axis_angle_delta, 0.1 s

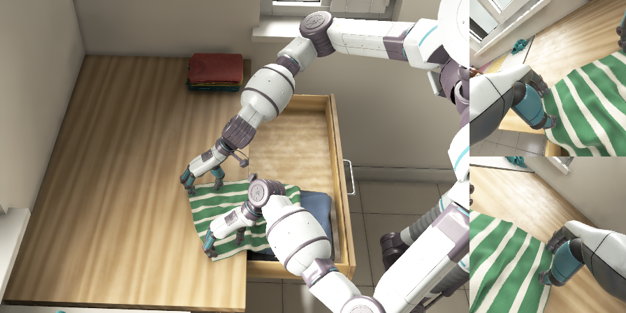R 762 -152 135, 1 0 -100, 98 18 1, 59, tips 21 18 153, 29 98 154, 6 98 154. L 692 72 136, 1 0 -100, -93 -36 -1, 59, tips 21 -18 153, 29 -98 155, 6 -98 155. Base. Camera 682 1061 1618, -1 -67 -74, -100 1 1

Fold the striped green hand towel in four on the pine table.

right position: 0.1 0.0 -0.3; rotation: 0.01 1.00 -0.04 0.2; gripper: 4.9; thumb: 0.1 0.9 0.0; index: 0.0 -0.6 0.0; middle: 0.0 -0.3 0.0
left position: 0.1 0.0 -0.3; rotation: 0.26 -0.01 0.97 0.1; gripper: 4.9; thumb: 0.1 -1.0 -0.1; index: 0.0 0.6 -0.1; middle: 0.0 0.4 -0.1
base: 0.0 0.0 0.0
